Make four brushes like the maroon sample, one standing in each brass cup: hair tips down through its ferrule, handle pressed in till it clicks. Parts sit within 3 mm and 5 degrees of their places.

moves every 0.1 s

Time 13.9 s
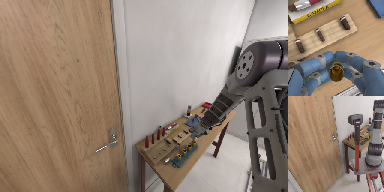C520 R595628393491590543598500521000t518490643i518505642m482519647r482481647e576502307

R501508502
R500507501
R500507500
R500507500
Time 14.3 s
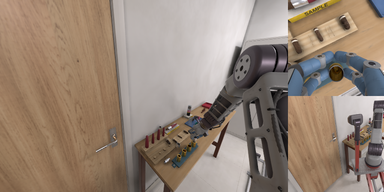C520 R595631394491590544598499521000t518490643i518505642m482519647r482481647e577504309

R500507500
R500505500
R500503500
hold
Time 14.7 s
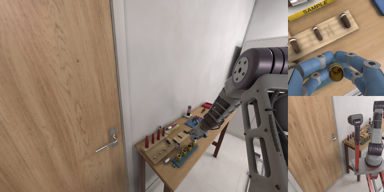C520 R595633394491590544598499521000t518490643i518505642m482519647r482481647e578505310

hold
hold
R500501500t500499500i500501500m500487495r500513495
Rt500493502i500509503m500495498r500505498
Rt500486503i500518504m500504499r500496499
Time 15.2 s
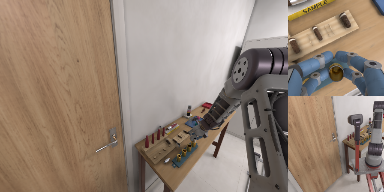C520 R595634394491590544598499521007t518486645i518509644m482520647r482481647e578505310

Rt500486503i500519504m500507500r500493500
Rm500507500r500492500
R500499500r500495500
R500494500i500503500m500502500r500498500
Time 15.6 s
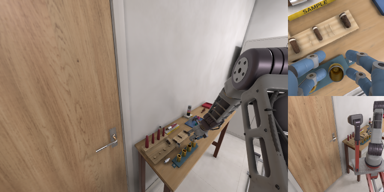C520 R595633394491590544598499521035t518474647i518525647m482526647r482474646e578505310

R499487500t500501500i500500499m500499500r500501500
R495478499500498500500i500499500r500502500
R489474498499497500500
R477484497499494500500m500499500
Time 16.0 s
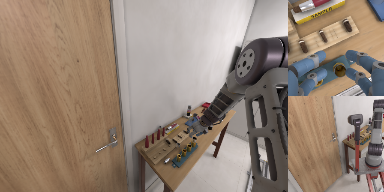C520 R592624393490590543597499524033t518475647i518525647m482525647r482475646e575501306

R467500496499492500500
R460514495498490500500
R458519495498490500500
R459522495498490500500
